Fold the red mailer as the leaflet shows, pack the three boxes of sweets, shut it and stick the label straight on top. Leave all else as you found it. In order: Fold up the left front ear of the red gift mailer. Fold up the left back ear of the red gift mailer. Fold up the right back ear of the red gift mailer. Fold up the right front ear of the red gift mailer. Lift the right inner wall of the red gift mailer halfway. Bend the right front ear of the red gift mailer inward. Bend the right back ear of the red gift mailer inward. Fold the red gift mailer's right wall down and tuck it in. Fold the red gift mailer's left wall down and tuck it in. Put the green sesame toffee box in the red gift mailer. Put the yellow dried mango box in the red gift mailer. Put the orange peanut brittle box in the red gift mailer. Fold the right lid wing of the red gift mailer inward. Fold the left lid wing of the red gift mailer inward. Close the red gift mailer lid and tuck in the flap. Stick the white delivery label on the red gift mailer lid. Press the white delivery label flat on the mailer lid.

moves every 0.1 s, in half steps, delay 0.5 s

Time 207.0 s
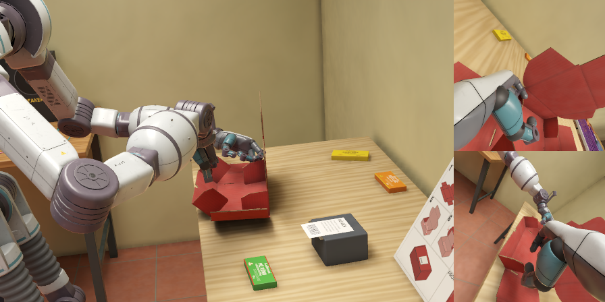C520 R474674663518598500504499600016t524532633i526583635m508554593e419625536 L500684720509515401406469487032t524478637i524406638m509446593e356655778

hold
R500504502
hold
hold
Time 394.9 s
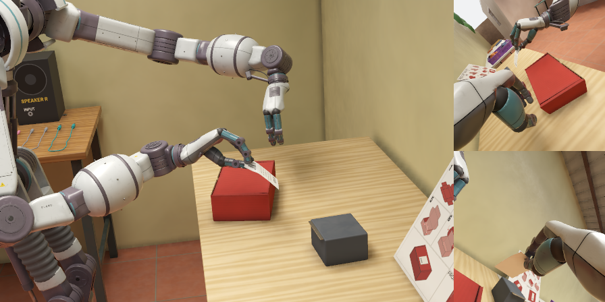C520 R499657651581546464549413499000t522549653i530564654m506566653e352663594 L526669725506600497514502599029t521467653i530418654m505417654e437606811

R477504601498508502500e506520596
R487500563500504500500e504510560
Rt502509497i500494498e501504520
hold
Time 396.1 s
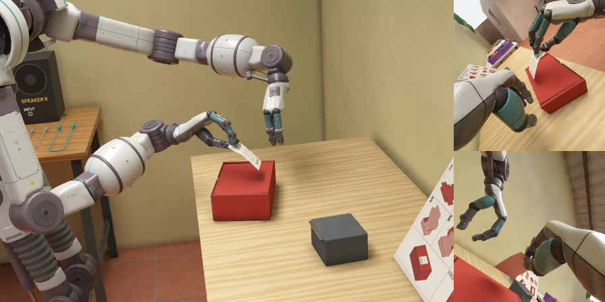C520 R490658691576547455549413493000t522548653i530564655m506566653e357676634 L526668725506600497514502599029t521467653i530418654m505417654e437606811

R506520501 L490520467
R512540500500498500500 L484536440
R512552498500496500500 L485530450
R508546499
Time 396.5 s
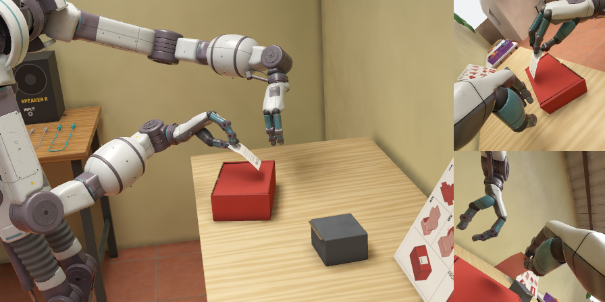C520 R490658691576547455549413493000t522548653i530564655m506566653e357676634 L526669725506600497514502599029t521467653i530418654m505417654e437606811

R492540501500496500500e493496485 L500496500
R478538504500494502500 L498502502
R476534502500492502500
R478534502500492500500
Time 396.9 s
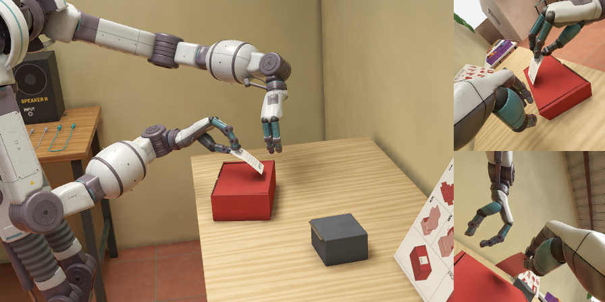C520 R491663691576547456550413494000t522548653i530564655m506566653e357676634 L524674717506600497514502599029t521467653i530418654m505417654e438609808

R484534499500492500500
R487534498500492500500
R492522499
hold
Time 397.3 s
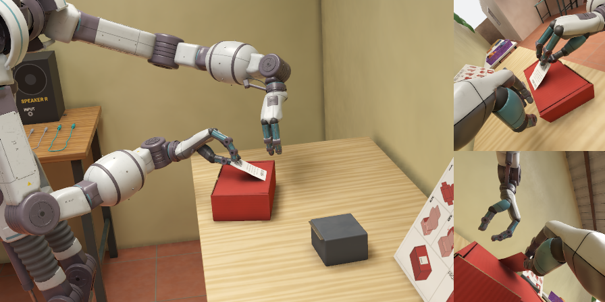C520 R489672692578547459550413495000t522548653i530564655m506566653e355676631 L524674717506600497514502599029t521467653i530418654m505417654e438609807

R498500500
hold
hold
hold
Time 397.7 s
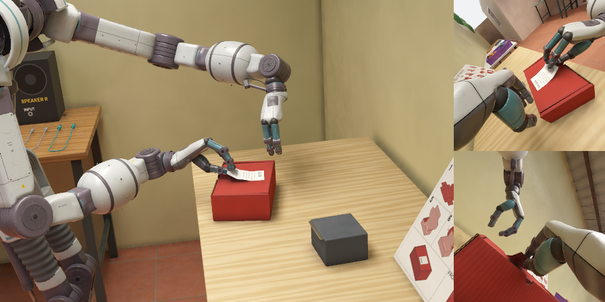C520 R486679692580547463550413498000t522548653i530564655m506566653e351675626 L524674716506600497514502599029t521467653i530418654m505417654e438609807

hold
R498500502500504500500
R497500505500510500500
R495500507500512500500
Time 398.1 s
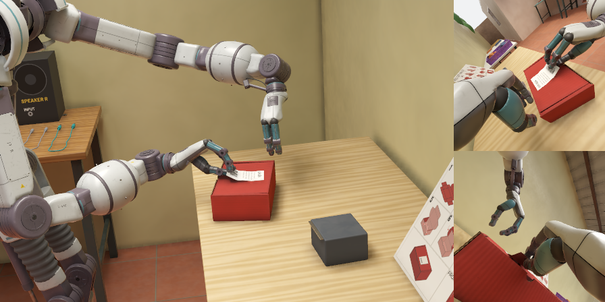C520 R486679692580547463550413498000t522548653i530564655m506566653e351675626 L524674716506600497514502599029t521467653i530418654m505417654e438609807

R495500507500512500500
R499500504
hold
hold
Rt503509497i499496498m500495498
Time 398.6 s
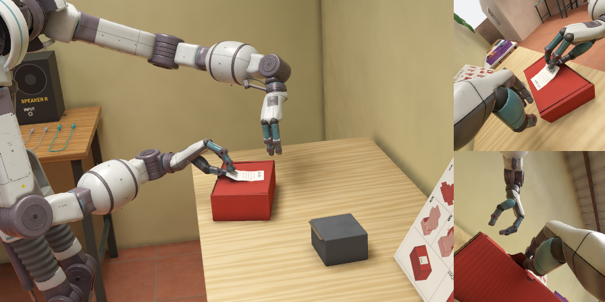C520 R486680692579547461550413497000t522548653i530564655m506566653e351676628 L524674716506600497514502599029t521467653i530418654m505417654e438609807

R500500500500502500500
hold
hold
R500500500500504500500
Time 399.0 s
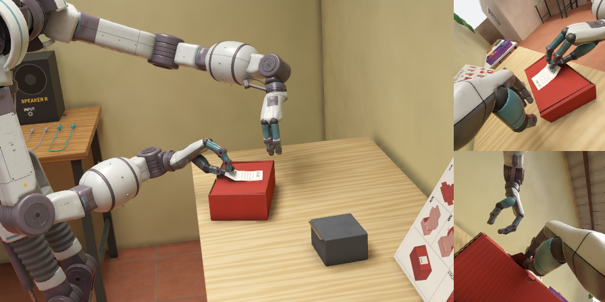C520 R485679693577547457549413494000t522548653i530564654m506566653e351677633 L524674716506600497514502599029t521467653i530418654m505417654e438609807

R502500500500508500500
R502500500500510500500
R502500502500508500500
hold
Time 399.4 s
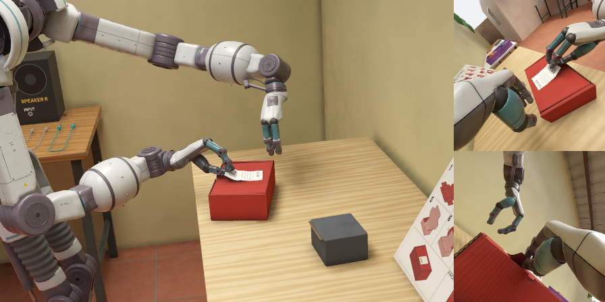C520 R485679693577547456549413494000t522548653i530564654m506566654e351677633 L524674716506600497514502599029t521467653i530418654m505417654e438609807

R502500500500502500500
hold
hold
hold
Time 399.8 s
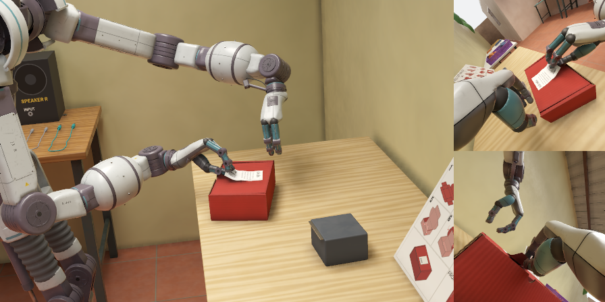C520 R485679693575547453549413492000t522548653i530564654m506566654e351677636 L524674716506600497514502599029t521467653i530418654m505417654e438609807

hold
hold
L477504461
L454506421500502500500e504510487
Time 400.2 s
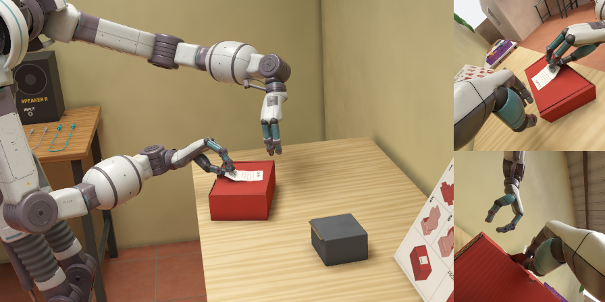C520 R485679693574547451549413491000t522548653i530564654m506565654e352677638 L524674716506600497514502599029t521467653i530418654m505417654e438609807

L443508402500504500500e506510479
L445508406500504500500e506512475
L451522417500504500500e503518471
L460540432
